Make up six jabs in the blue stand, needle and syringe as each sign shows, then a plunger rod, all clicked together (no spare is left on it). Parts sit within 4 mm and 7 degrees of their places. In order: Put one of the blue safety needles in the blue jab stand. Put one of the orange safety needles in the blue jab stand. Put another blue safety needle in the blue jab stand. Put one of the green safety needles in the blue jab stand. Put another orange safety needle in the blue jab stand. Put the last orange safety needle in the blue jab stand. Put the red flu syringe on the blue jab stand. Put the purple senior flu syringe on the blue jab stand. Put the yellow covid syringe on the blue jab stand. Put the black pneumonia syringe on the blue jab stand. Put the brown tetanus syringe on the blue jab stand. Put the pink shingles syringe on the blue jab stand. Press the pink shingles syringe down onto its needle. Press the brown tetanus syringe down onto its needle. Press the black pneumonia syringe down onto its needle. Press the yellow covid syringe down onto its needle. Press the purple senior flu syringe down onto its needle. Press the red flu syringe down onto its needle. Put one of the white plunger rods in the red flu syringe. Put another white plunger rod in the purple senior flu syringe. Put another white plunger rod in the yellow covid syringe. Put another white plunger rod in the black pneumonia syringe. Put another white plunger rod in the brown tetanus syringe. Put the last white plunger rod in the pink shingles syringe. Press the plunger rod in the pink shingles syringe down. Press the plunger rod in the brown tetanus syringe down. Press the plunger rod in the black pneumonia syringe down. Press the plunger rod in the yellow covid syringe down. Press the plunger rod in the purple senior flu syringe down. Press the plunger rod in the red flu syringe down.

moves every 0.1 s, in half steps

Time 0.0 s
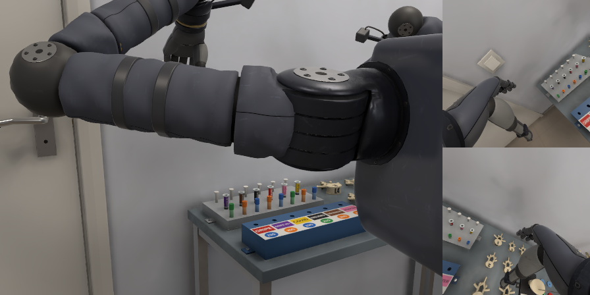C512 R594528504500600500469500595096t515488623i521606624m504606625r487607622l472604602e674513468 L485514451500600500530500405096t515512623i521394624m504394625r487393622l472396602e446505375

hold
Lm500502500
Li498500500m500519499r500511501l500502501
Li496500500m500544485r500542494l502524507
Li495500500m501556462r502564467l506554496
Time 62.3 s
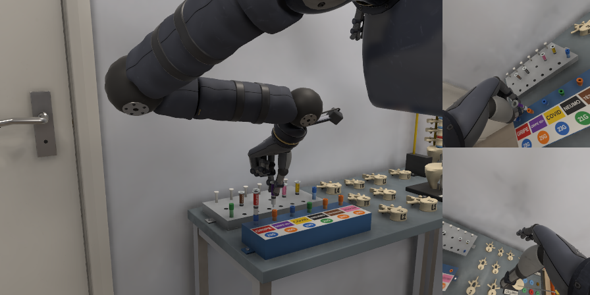C512 R594483504500600500469500595096t515488623i521606624m504606625r487607622l472604602e674468468 L528569457498600503546503411000t515465625i516444627m507455564r490458557l478459552e466509404

L502518497
L500512500
hold
hold
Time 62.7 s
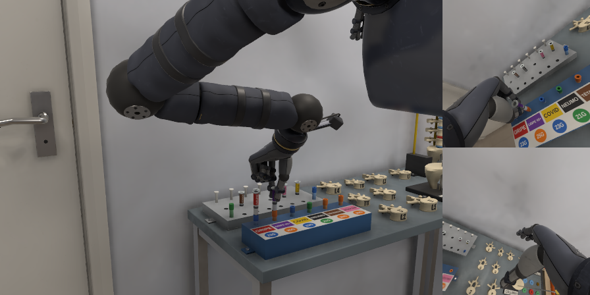C512 R594483504500600500469500595096t515488623i521606624m504606625r487607622l472604602e674468468 L528572457499600502546502411000t515464625i516444627m507455564r490458557l478459552e466510404

hold
L500500500t501495499i500505499
L500502500t500501500i500501500
Lt500502500i500499500
Lt500503500i500497500
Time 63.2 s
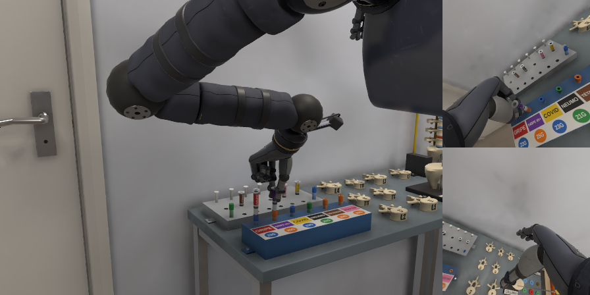C512 R594483504500600500469500595096t515488623i521606624m504606625r487607622l472604602e674468468 L528572457499600502546502411002t515466625i516443627m507455564r490458557l478459552e466510404

Lt500503500i500496500
Lt500507500i499491499m500500502r500500502l500500502
Lt500508500i499489499m500502504l500501504
Lt500506499i499492499m500502505r500502506
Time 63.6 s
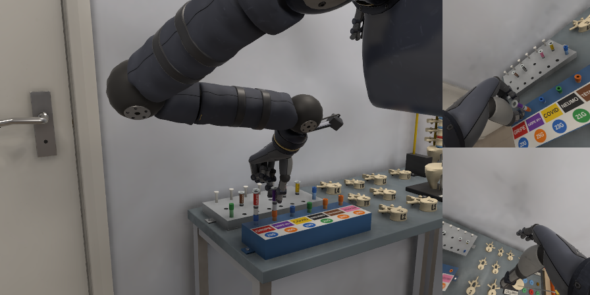C512 R594483504500600500469500595096t515488623i521606624m504606625r487607622l472604602e674468468 L528572457499600502546502411012t515473625i515435626m507456566r490458559l478459554e466510404

Lm500500503r500501504l501502505
Lm500500502r500500504
L500496500m500500502r500500502
L500482500r500500502l500500502
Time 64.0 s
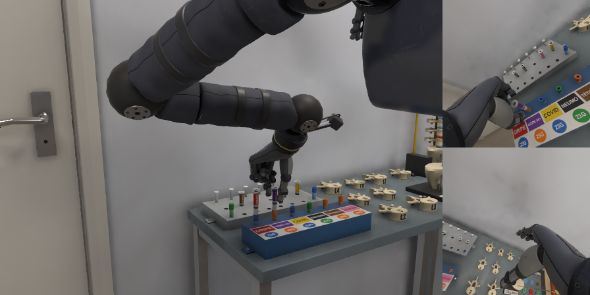C512 R594483504500600500469500595096t515488623i521606624m504606625r487607622l472604602e674468468 L529572457499600502546502411016t515475624i515431626m507457569r490459564l479461559e466510404

L500464504m500500502r500500502l500500501
L502452508m500500502r500500502e495476516
L508452521m500500502
L522468551m499500502r500501501
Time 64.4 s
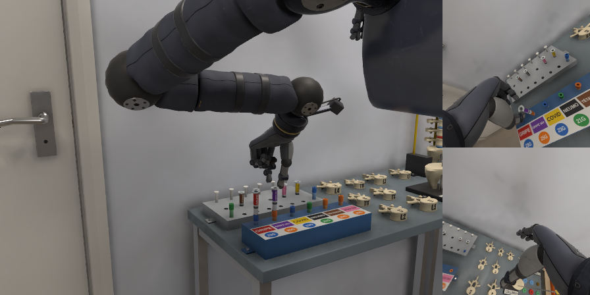C512 R594483504500600500470500595096t515488623i521606624m504606625r487607622l472604602e674468468 L529564458499600502546502411016t515475624i515431626m507457572r490459566l479461560e466506407

L534486578m499500502
L542498592502500501500t500499500m500499502
L543506597e560498559
L544512600504500500500m500499501e564498556
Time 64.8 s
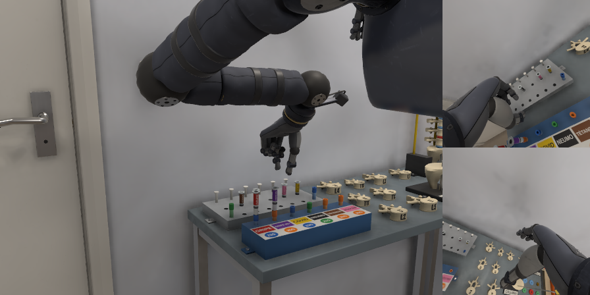C512 R594483505500600500470500595096t515488623i521606624m504606625r487607622l472604602e674468468 L537562478498600502546503411016t515475624i515431626m506457574r490460566l479461560e477506419

L542516599e568502550
L543522597503502502500e573506545
L541526596e578506541
L541534594504500500500e583506537
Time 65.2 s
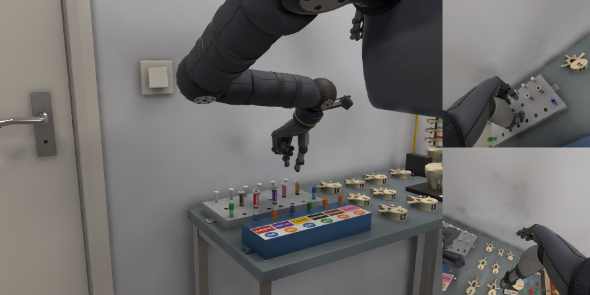C512 R594483504500600500470500595096t515488623i521606624m504606625r487607622l472604602e674468468 L547566499497600503545504411016t515474624i515431626m506456574r490460566l479461560e493507429

L536538586
L526544561
L514544535
L503534514
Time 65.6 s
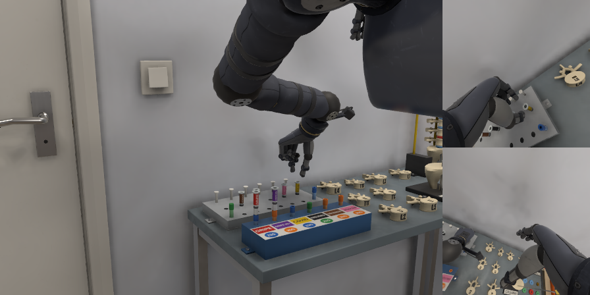C512 R594483505500600500470500595096t515488623i521606624m504606625r487607622l472604602e674468468 L553575513497600504546505411016t515474624i515431626m506456574r490460566l479461560e508509433

L501520503
L500508500
hold
hold
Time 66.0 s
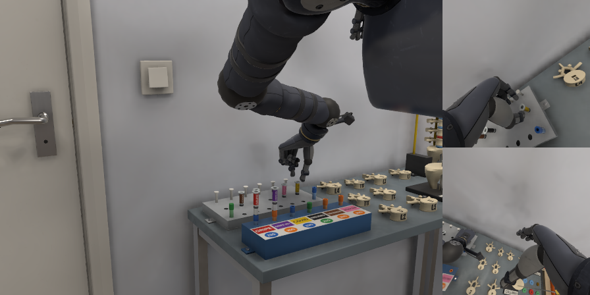C512 R594483504500600500469500595096t515488623i521606624m504606625r487607622l472604602e674468468 L553578514497600505546506411016t515474624i515431626m506456574r490460566l479461560e510510433

hold
hold
L498516499
L500532500
L500538500
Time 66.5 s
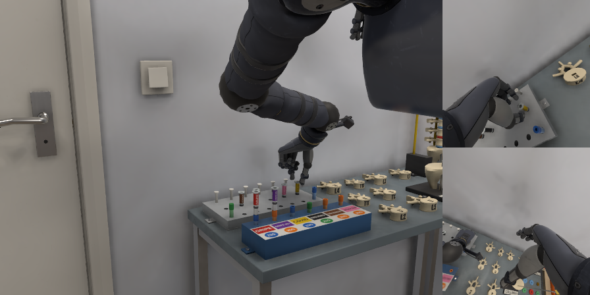C512 R594483504500600500469500595096t515488623i521606624m504606625r487607622l472604602e674468468 L552580514497600505546506411016t515474624i515431626m506456574r490460566l479461560e511512433

L500534500t500497501i500505500
L500522500t500496501i500506500
L501510498t500495500i500506500
Lt500494500i500507500
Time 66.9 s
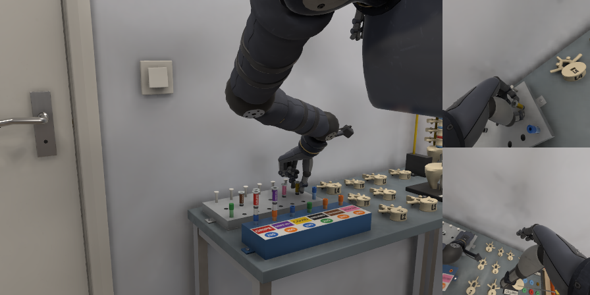C512 R594483504500600500470500595096t515488623i521606624m504606625r487607622l472604602e674468468 L553586514497600505546506411011t515472625i515435626m506456574r490460566l479461560e513514432

Lt500494500i501506500
Lt500495500i501507500
Lt500494500i501507500
Lt500494500i501507500
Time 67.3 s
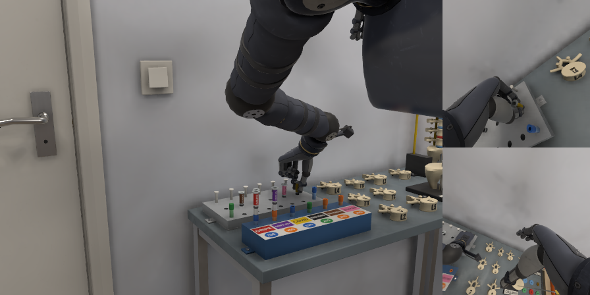C512 R594483504500600500469500595096t515488623i521606624m504606625r487607622l472604602e674468468 L553586514497600505546506411001t515466625i516442626m506456574r490460566l479461560e513514432

Lt501495498i501505498m500500499r500500499
Lt501491496i501508496m500500497r500500497l500500497
Ll501500497
Li501505497m500500497r500500497
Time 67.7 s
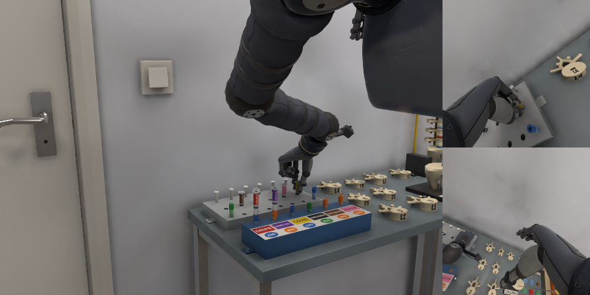C512 R594483504500600500469500595096t515488623i521606624m504606625r487607622l472604602e674468468 L553586514497600505546506411000t515465624i516444626m506456572r490460564l479461557e513514432

Lt501492498i501507497m500500497r500500497l501499498
hold
Lm500500497r500500497l500500498
L500496500m500500497r500500497l500500498
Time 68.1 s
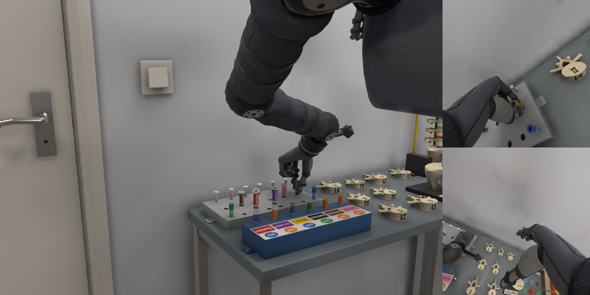C512 R594483504500600500469500595096t515488623i521606624m504606625r487607622l472604602e674468468 L553586513497600505546506411000t515465624i516443626m506456569r491460561l479460555e513514432

L500484500
L498468499m500500497r499499498l500499498e486482508
L498444496e473472509
L495426485e460468508
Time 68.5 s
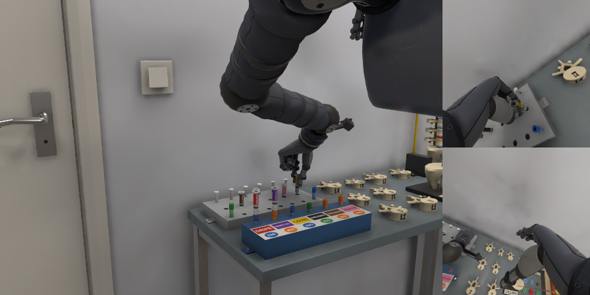C512 R594483505500600500469500595096t515488623i521606624m504606625r487607622l472604602e674468468 L552581513497600505546506411000t515465624i516443626m506456566r490460559l479460553e510511433

L485428460
L475442435r500498499
L468464414
L465482405
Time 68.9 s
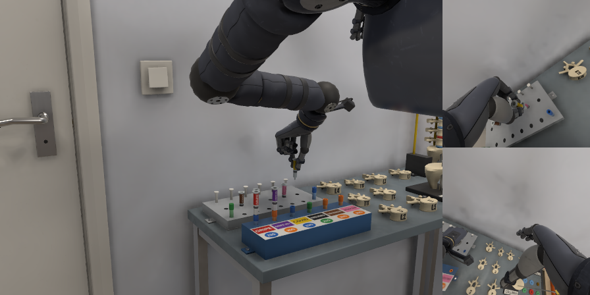C512 R594483505500600500469500595096t515488623i521606624m504606625r487607622l472604602e674468468 L549567503497600506546506411000t515465624i516443626m506456565r490459558l478459553e495507429

L464496400e429504458
L465502398e435502457
L471504399e443506455
L477506401e454510457
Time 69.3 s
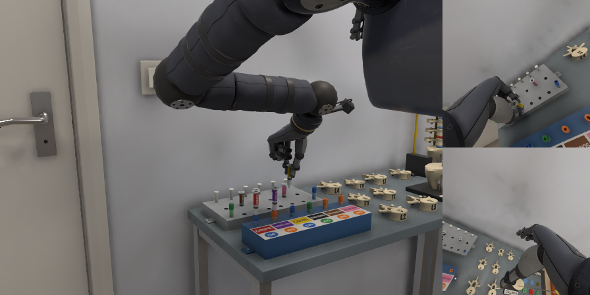C512 R594483504500600500469500595096t515488623i521606624m504606625r487607622l472604602e674468468 L541566479498600506546506411000t515465624i516443626m506456565r490458557l479459552e480508420

L486506416
L492508436
L498506461
L499504478
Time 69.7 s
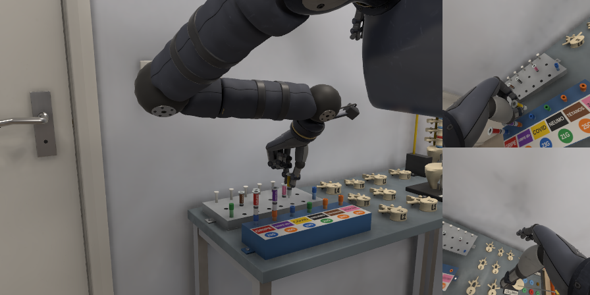C512 R594483504500600500469500595096t515488623i521606624m504606625r487607622l472604602e674468468 L539567465498600506546506411000t515465624i516443626m506456565r490458557l479459552e475511414

L502502489
hold
hold
hold
hold
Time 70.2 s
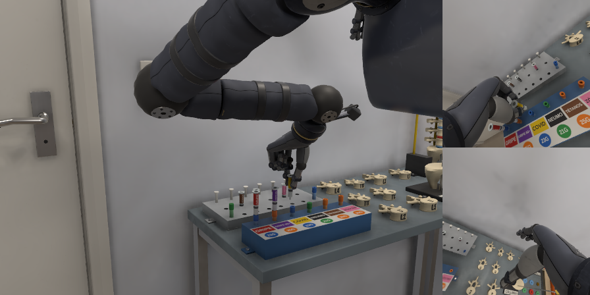C512 R594483504500600500469500595096t515488623i521606624m504606625r487607622l472604602e674468468 L539567464497600505546506411000t515465624i516443626m506456565r490458557l479459552e475511413

L503510495494500499500
L508520491489500498500
L508524491
L503522495
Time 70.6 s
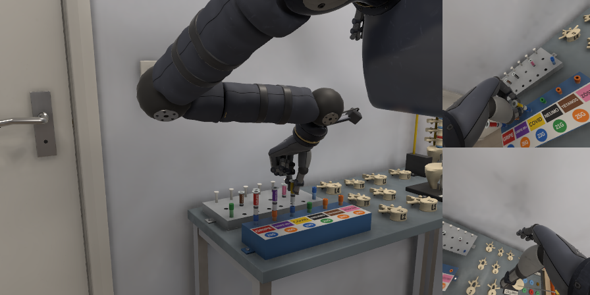C512 R594483504500600500469500595096t515488623i521606624m504606625r487607622l472604602e674468468 L540571462498600501546501411000t515465624i516443626m506456565r490458557l479459552e476513413

hold
L500504500
hold
hold
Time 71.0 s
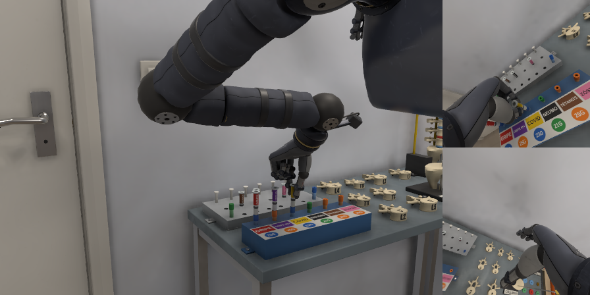C512 R594483504500600500469500595096t515488623i521606624m504606625r487607622l472604602e674468468 L540572462498600501546501411000t515465624i516443626m506456565r490458557l479459552e476513413

Lt501494498i501506498
L498502499t500498500i500502500
Lt500501500i500499500
Lt500502500i500498500
Lt500503500i500497500
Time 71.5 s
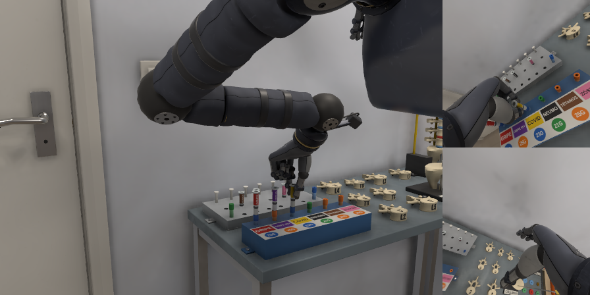C512 R594483504500600500469500595096t515488623i521606624m504606625r487607622l472604602e674468468 L540573462498600501546501411002t515466625i516442626m506456565r490458557l479459552e476513413

Lt500504500i499496500
Lt500509500i499490500m500500502r500501504l500501502
Lt500507500
Lm500501507r500501503l500501505
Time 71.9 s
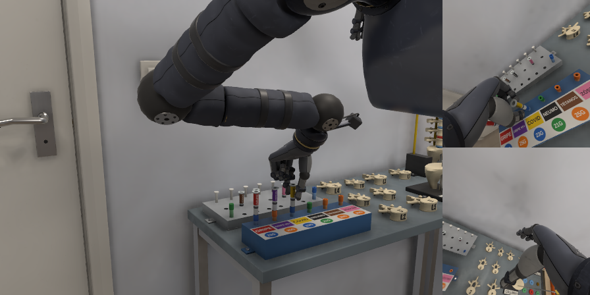C512 R594483504500600500469500595096t515488623i521606624m504606625r487607622l472604602e674468468 L540573462498600501546501411014t515474625i515434626m506456567r490459560l478460554e476513413

Lr500500502
Lm500500505r500500502l501501504
Lm500500502l500500502
L500496500m500500502r500500502
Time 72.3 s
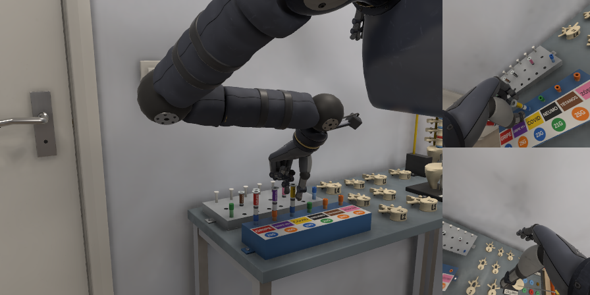C512 R594483504500600500469500595096t515488623i521606624m504606625r487607622l472604602e674468468 L540573462498600501546501411016t514475625i515431626m506457572r490459563l479461558e476513413

L499484502m500500502r500500502l500500501e497486508
L498470503r500500502
L500454504
R500500500 L494450513r500501501
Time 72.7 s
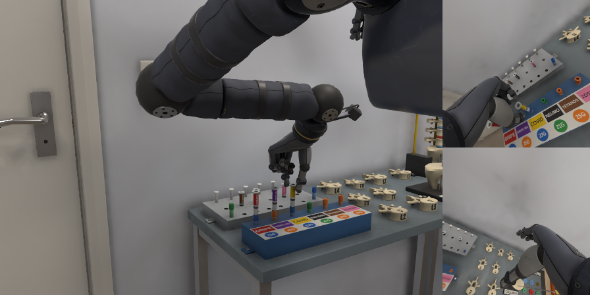C512 R594483504500600500469500595096t515488623i521606624m504606625r487607622l472604602e674468468 L540567463498600501546501411016t514475625i515431626m506457574r490459565l478461559e475510414

L483462534r500501501
L471482555502500501500
L462498573e491478506
L457512584504500500500e495480508
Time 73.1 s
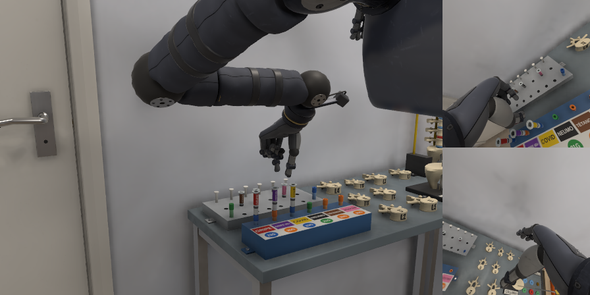C512 R594483504500600500470500595096t515488623i521606624m504606625r487607622l472604602e674468468 L535562471498600501546502411016t514475625i515431626m506457574r490460566l478461559e474506416

L458522587506500501500e502490508
L459532581504500500500e509500508
L462540576504500500500e514506508
L467548564
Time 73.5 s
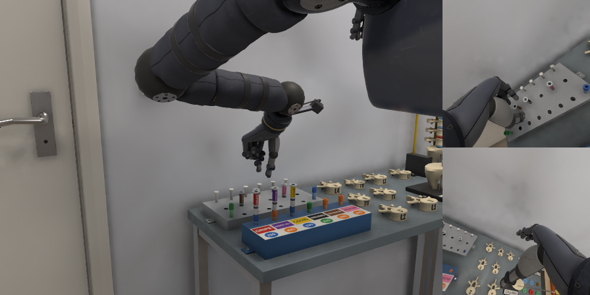C512 R594483504500600500469500595096t515488623i521606624m504606625r487607622l472604602e674468468 L525568492497600504546505411016t514475625i515431626m506457574r490460566l478461559e475505418

L479548541
L489542521
L496530507
L499516502
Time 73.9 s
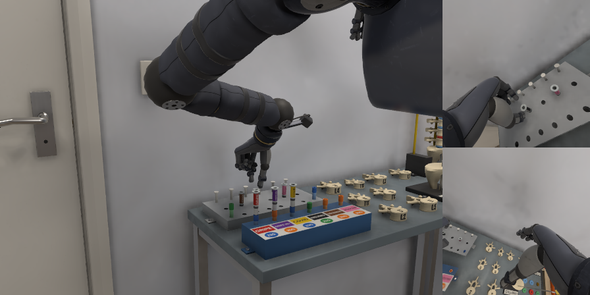C512 R594483505500600500469500595096t515488623i521606624m504606625r487607622l472604602e674468468 L522577498497600504546505411016t514475625i515431626m506457574r490460566l478461559e478508418

hold
hold
hold
L501500498
hold
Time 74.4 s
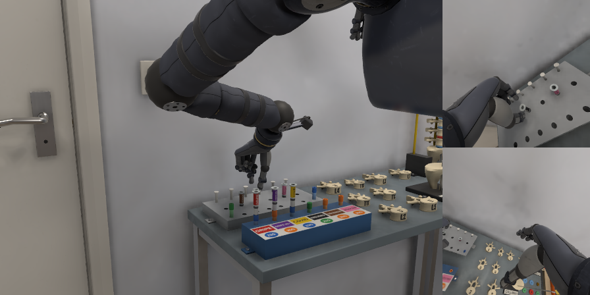C512 R594483505500600500469500595096t515488623i521606624m504606625r487607622l472604602e674468468 L522578498497600505546506411016t514475625i515431626m506457574r490460566l478461559e479509418

hold
L501516498
L501532498
L499538497
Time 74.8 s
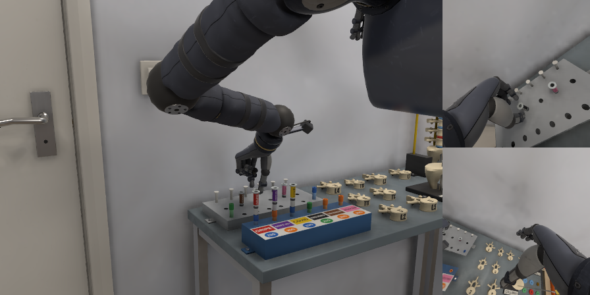C512 R594483504500600500470500595096t515488623i521606624m504606625r487607622l472604602e674468468 L522581497497600505546505411016t514475625i515431626m506457574r490460566l478461559e480510418

L498534499t500495500i500506500e509510501
L500524500t500494500i500507500
Lt500494500i500507500
L500502500t501495500i501507500
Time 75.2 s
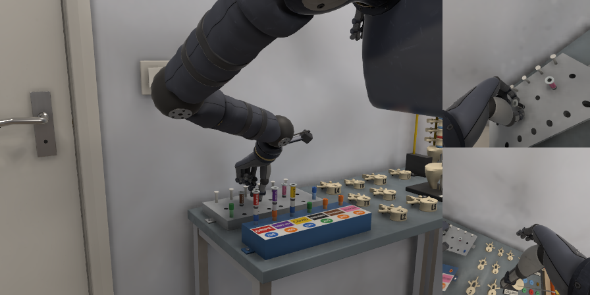C512 R594483505500600500470500595096t515488623i521606624m504606625r487607622l472604602e674468468 L522586498497600505546506411008t515470625i515437626m506457574r490460566l478461559e481512418

Lt500495500i501507500
Lt500495500i501507500
Lt500495500i501507500
Lt500497499i500504499
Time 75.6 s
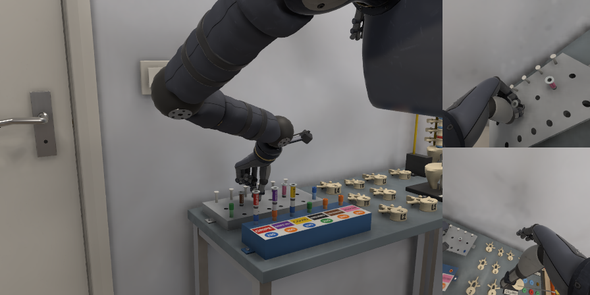C512 R594483504500600500469500595096t515488623i521606624m504606625r487607622l472604602e674468468 L522586497497600505546506411001t515466625i516443627m506457574r490460566l478461559e481512418

Lt501493498i501508497m500500498r500500498l501500499
Lt501492497i501509496m500500497r500500497l501500497
Lt501490497i502510497m500500497
Lm500500497r500500497l501500497
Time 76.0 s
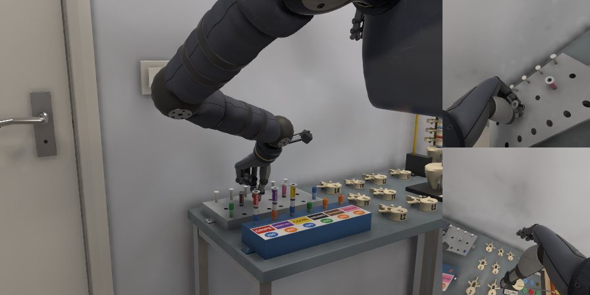C512 R594483505500600500469500595096t515488623i521606624m504606625r487607622l472604602e674468468 L522586498497600505546506411000t515466625i516444626m506457572r490460563l479461557e481512418

Lm500500497r500500497l501500498
Lm500500497l500500498
Lm500500497r500500497l500499498
L501496498
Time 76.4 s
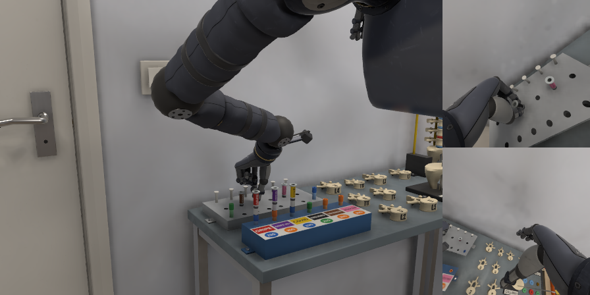C512 R594483505500600500469500595096t515488623i521606624m504606625r487607622l472604602e674468468 L522586498497600505546506411000t515465625i517444626m506457568r490460560l479461554e481512418

L501484498m500500497r500499498l500499498
L500468500
L502442497
L508424491t502491498m500499499r499499499l500499499
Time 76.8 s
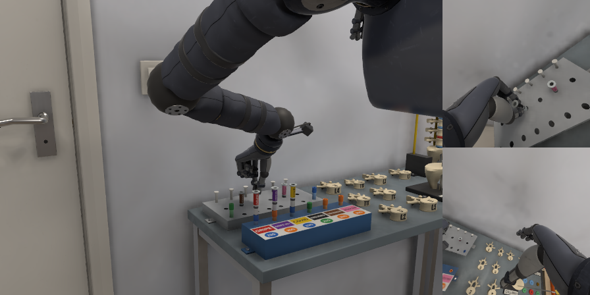C512 R594483505500600500469500595096t515488623i521606624m504606625r487607622l472604602e674468468 L522579497497600505546506411000t515465625i517445626m507457565r490459558l479460553e479509418

L528424475e485472505
L547442454e493478507
L562466438
L572486430
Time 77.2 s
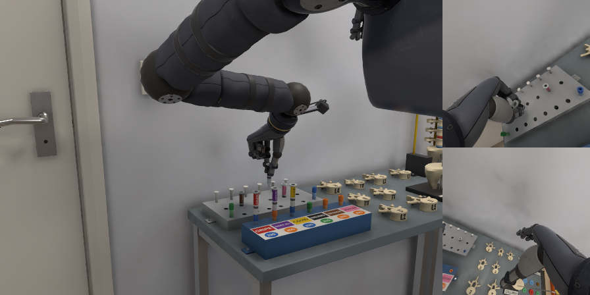C512 R594483504500600500469500595096t515488623i521606624m504606625r487607622l472604602e674468468 L531567488497600505546506411000t515466625i517445626m507456565r490459558l478459552e477506419

L575498429
L571504431e530524509
L558506442e528520508
L543506454e523516505
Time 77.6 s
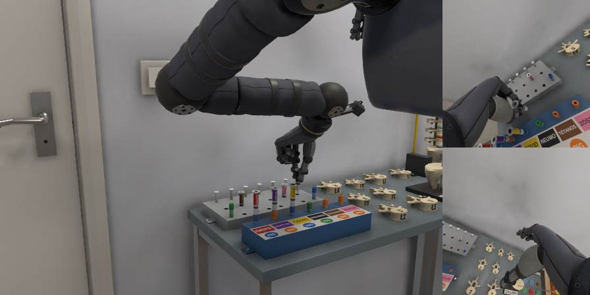C512 R594483504500600500470500595096t515488623i521606624m504606625r487607622l472604602e674468468 L546567474497600505546506411000t515466625i517445626m507456565r490459558l478459552e483511420

L528504470
L513504482
hold
hold
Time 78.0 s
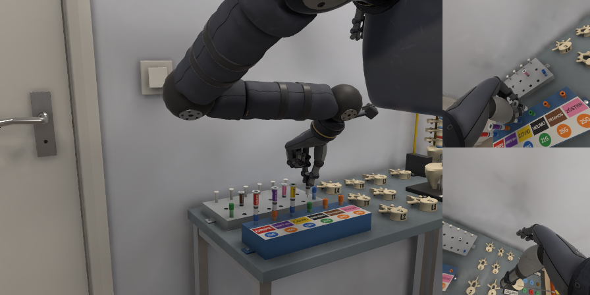C512 R594483504500600500469500595096t515488623i521606624m504606625r487607622l472604602e674468468 L550568469497600505546506411000t515466625i517445626m507456565r490459558l478459552e486513421

hold
hold
hold
L503508495497500498500
L505518492496500495500
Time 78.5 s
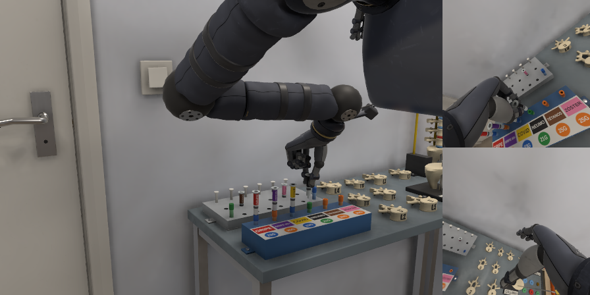C512 R594483504500600500469500595096t515488623i521606624m504606625r487607622l472604602e674468468 L550569469498600503546504411000t515466625i517445626m507456565r490459558l478459552e486513420

L504522493
L500520496
L501512498
L500504500
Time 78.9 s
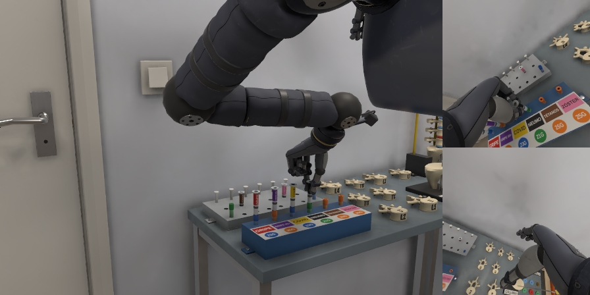C512 R594483504500600500470500595096t515488623i521606624m504606625r487607622l472604602e674468468 L551572468499600503546503411000t515466625i517445626m507456565r490459558l478459552e486515419

hold
hold
Lt501495499i500505499
L500502500t499500500i500501500
Lt500502500i500499500
